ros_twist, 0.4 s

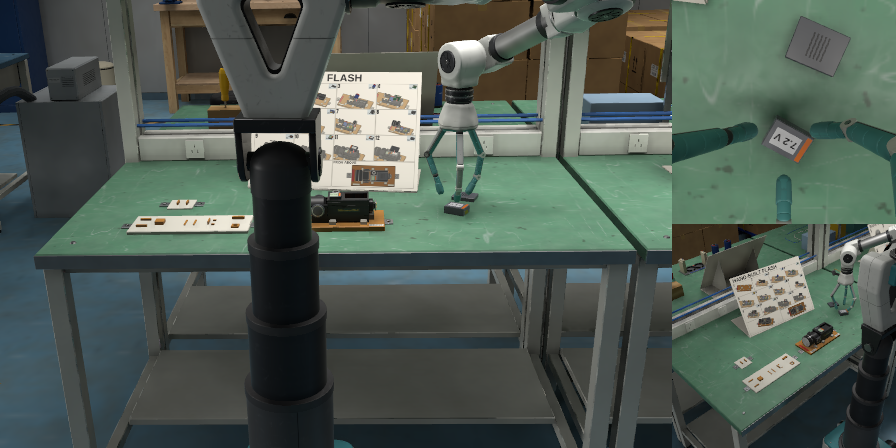R 442 -326 848, 0 0 -100, -47 -89 0, 56, tips 0 -34 199, 30 17 199, -30 17 199. Base. Camera -1212 -199 1398, 93 8 -35, 8 -100 -2

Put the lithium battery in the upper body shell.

twist: {linear: {x: -0.003, y: 0.003, z: -0.055}, angular: {x: 0.00, y: 0.00, z: 0.00}}
gripper: {position: 0.056}
thumb: {thumb_x: 0.000, thumb_y: 0.000, thumb_z: 0.000}
index: {index_x: 0.000, index_y: 0.000, index_z: 0.000}
middle: {middle_x: 0.000, middle_y: 0.000, middle_z: 0.000}
cmd_vel: {linear: {x: 0.000, y: 0.000}, angular: {z: 0.000}}
